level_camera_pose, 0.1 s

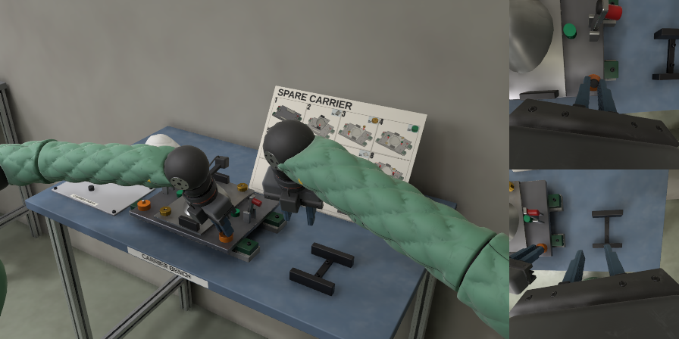R 83 552 821, 14 92 37, 93 0 -35, 37. L -73 650 921, 30 91 30, 70 0 -72, 15. Base. Camera 726, 0 48 88, 100 1 0
R521638455514592537593500465037 L482663480530591530570500428015 B500500500

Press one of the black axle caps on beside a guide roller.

L482664480529591529570500428008
